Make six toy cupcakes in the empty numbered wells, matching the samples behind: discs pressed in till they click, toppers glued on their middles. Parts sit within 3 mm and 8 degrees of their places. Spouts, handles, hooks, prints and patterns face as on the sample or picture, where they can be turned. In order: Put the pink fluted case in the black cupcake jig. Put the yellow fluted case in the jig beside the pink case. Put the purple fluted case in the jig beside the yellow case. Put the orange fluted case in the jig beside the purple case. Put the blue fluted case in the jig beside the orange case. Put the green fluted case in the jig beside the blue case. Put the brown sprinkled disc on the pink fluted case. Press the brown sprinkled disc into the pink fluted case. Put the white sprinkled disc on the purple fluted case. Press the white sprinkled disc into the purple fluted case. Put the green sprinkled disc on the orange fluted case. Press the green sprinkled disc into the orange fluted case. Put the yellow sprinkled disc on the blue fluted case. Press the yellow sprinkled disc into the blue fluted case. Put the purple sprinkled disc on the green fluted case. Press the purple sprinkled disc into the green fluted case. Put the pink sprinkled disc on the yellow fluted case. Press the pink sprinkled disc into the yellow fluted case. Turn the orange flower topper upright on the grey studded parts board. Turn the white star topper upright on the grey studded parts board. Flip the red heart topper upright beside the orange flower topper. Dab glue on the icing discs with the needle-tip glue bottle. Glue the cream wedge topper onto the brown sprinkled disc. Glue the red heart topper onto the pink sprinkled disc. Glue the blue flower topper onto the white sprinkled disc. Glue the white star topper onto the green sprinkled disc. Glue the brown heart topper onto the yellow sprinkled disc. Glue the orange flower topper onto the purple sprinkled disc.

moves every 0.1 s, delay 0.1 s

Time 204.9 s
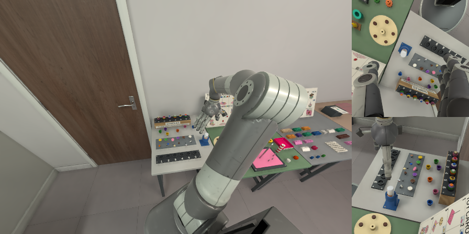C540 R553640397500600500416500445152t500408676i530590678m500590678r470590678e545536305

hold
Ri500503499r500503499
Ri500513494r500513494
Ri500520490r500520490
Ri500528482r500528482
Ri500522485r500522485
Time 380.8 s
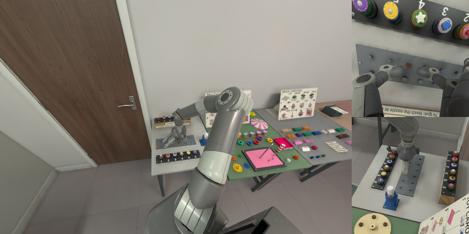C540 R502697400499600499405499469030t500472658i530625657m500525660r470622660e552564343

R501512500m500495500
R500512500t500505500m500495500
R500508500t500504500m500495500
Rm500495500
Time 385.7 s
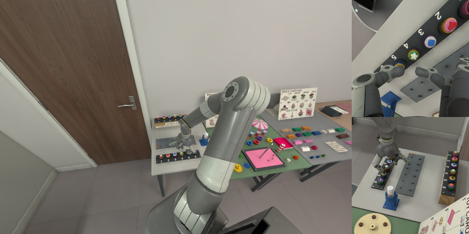C540 R508693380500600500421500561027t500473658i530618663m500524660r470621660e545548329

R447500514500508500500i500505496
R447500514500508501500i500505496r500502498e476510523
R448500515500507501500i500505496e477511523
R448500515500507500500e474512522
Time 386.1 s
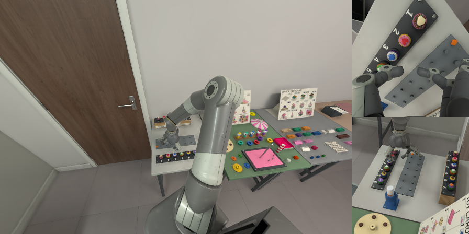C540 R482693387500600500430501571029t500472658i530623658m500525660r470624657e533552340

R448500514501507500500i500502498
R448503513501507501500
R452506513500507501500
R468512509500505500500
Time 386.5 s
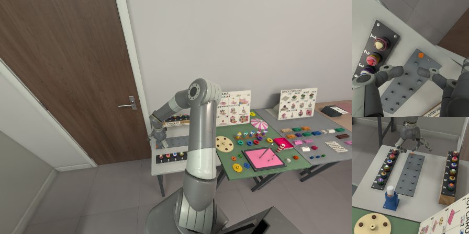C540 R462695392500600499437501578030t500472658i530625657m500525660r470624657e520558349

R484516504
R495510501
R499503500501500501500
hold
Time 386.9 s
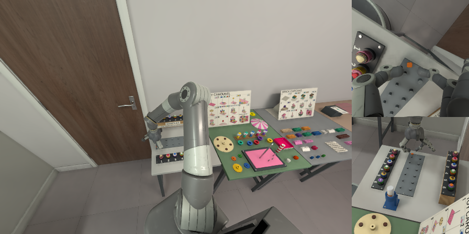C540 R458699393500600500439500579030t500472658i530625657m500525660r470624657e516562351

hold
R501506500t500504500m500496500
R501512500500499500500t500505500m500495500
R500512500m500495500
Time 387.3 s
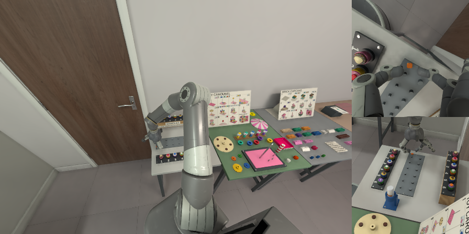C540 R458702393500600500438500579025t500475658i530625657m500523660r470624657e515563353

R500508500t500504500m500495500
R500504500m500495500
Rt500503500m500495500
Rt500503500m500495500
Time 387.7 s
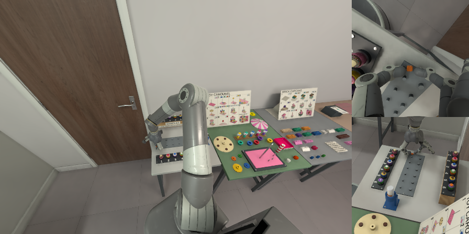C540 R458704393500600500438500578015t500478658i530625657m500517660r470624657e515564354

Rt500504500m500495500
Rt500504500m500495500
Rt500504499m500495500
Rt500505499m500495500
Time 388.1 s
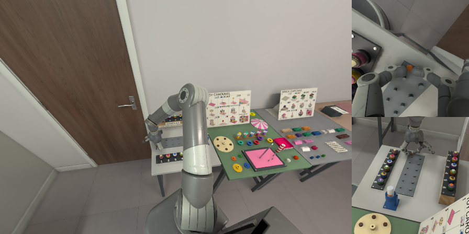C540 R458704393500600500438500578007t500482659i530625657m500512661r470624657e515564354

Rt500501499i500499501m500498499r500499501
R500499500i500496504m500498498r500498503
R501492500i500495505r500497503
R503483499500499500500r500495504e509491493
R514474497500498500500i500498502r500494505
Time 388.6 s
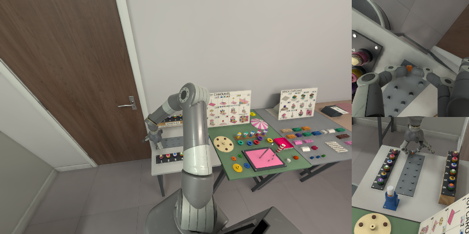C540 R458700393500600500437500578007t500482658i530620661m500512660r470621660e517562352

R527471495500497500500
R539480492500496500500r500496503
R546492490500496500500
R549499490499495500500
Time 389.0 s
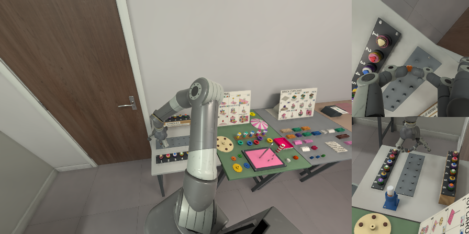C540 R474692390500600501433499574007t500482658i530620661m500512660r470616664e527553343

R550500489499495500500
R550500489500495500500e529493482
R550500490500495500500
R550500489499495499500
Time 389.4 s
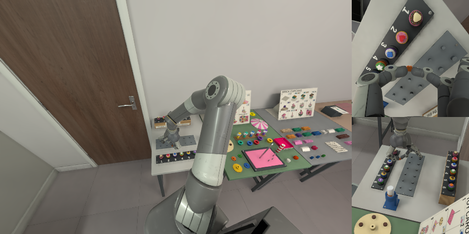C540 R496692385499600501427499569007t500482658i530620661m500512660r470615664e540549334

R549500489499495499500
R549500489500495500500
R550501490500496500500
R549502490499496499500e523499481
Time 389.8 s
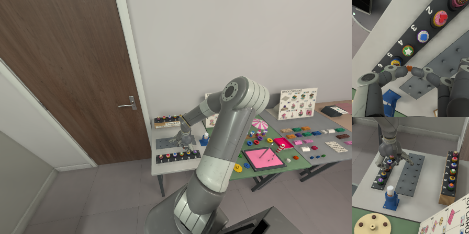C540 R518692381499600501422499563007t500482658i530620661m500512660r470615664e550547325

R544503491499496499500
R532507493500497499500
R518510496500498499500
R506507499
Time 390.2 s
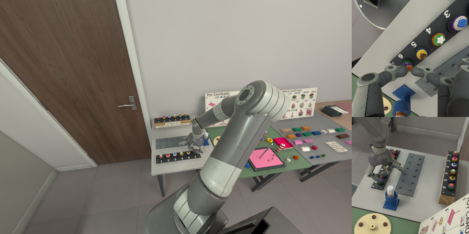C540 R533695378500600500419500559007t500482658i530620661m500512660r470615664e557548321

R501502500500500500500
hold
hold
R500503502
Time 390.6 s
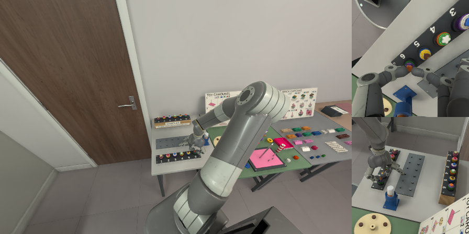C540 R533695378500600500419500559007t500482658i530620661m500512660r470615664e557548321

R501505503500500499500
R501504502
R500502501
R500501500
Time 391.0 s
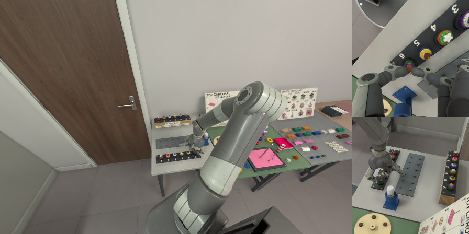C540 R533697379500600500419500559007t500481658i530620661m500512660r470615664e557549323

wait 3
Rt500501500m500499500
R500501500t500499500m500499500
R500500500t500498500m500502500
R500498500t500497500m500503500
R500491499t500496500m500506500
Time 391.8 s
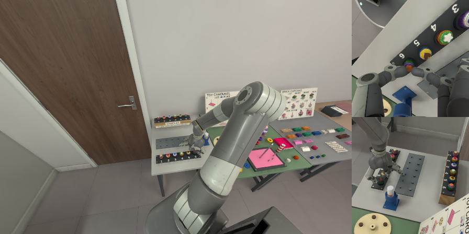C540 R533696379500600500419500559010t500480658i530620661m500513660r470615664e557549323

R499485500t500489500i500502498m500514500r500505496
R498481501500498500500t500487501i500504497m500516500r500507495
R496480502500497500500t500490501i500504496r500507494
R495481503500495500500i500503497r500505496
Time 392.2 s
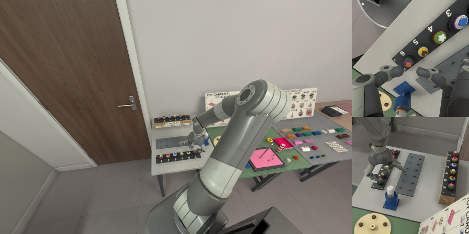C540 R532689379501600500418500557036t500469659i530623659m500528660r470622660e555545317

R493483504500493500500t500498500i500502498
R491485505499492501500t500499499i500505496
R490486505499492500500t500500499e502499497
R490488505500491500500i500503497e501499498
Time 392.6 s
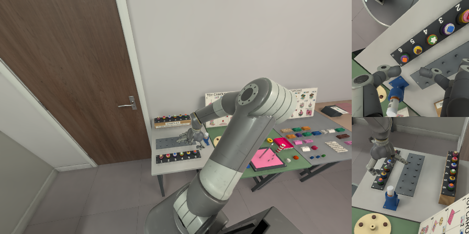C540 R528681381501600500411500545040t500467658i530625657m500530660r470624657e554543315

R489490505500490500500
R489490506500490500500
R489490507500490500500
R489490506500490500500
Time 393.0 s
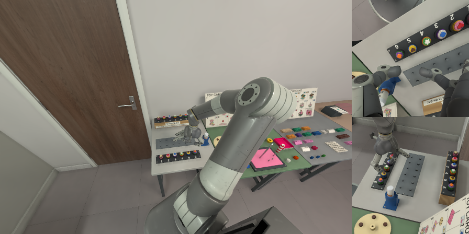C540 R523677384501600500405500531040t500467658i530625657m500531660r470624657e553543315

R489490505500490500500
R489490506500490500500
R488489506500490501500
R489490506500490501500
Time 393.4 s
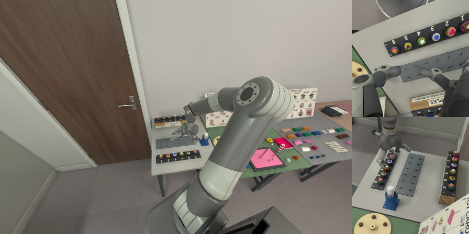C540 R519672386500600500402500517040t500467658i530625657m500531660r470624657e552543315

R489490505500490500500
R490491505500491500500
R491492505500492500500
hold
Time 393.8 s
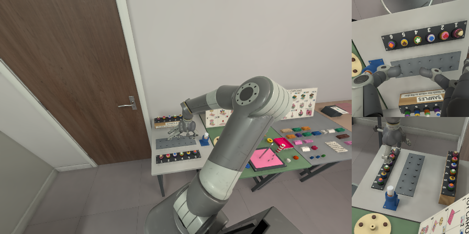C540 R515668388500600500400500503040t500467658i530625657m500531660r470624657e552543316

R499499501
R500500500500500500500
hold
hold
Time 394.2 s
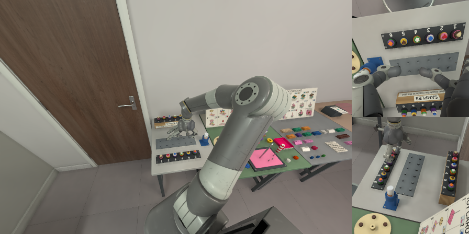C540 R514668388500600500400500502040t500467658i530625657m500531660r470624657e551543316

hold
hold
hold
hold
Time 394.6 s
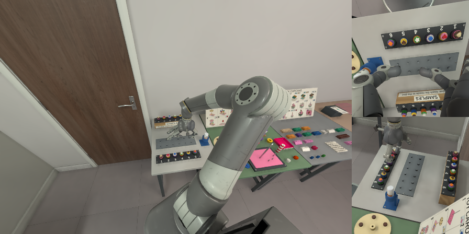C540 R514668388500600500400500502040t500467658i530625657m500531660r470624657e551543316

done
